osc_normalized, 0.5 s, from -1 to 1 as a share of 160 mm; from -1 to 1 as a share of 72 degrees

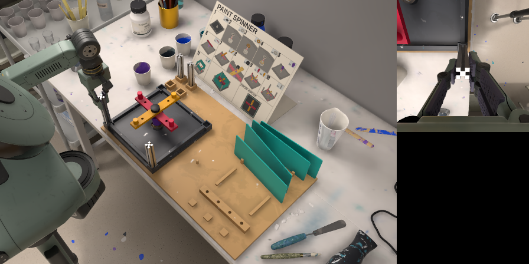R 462 295 160, 0 1 -100, -100 -8 0, 19. Camera 146 -634 1195, 37 48 -80, 78 -62 -1

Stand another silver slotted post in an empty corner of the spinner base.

[0.002, -0.001, -0.119, 0.000, 0.000, 0.000, 0.81]
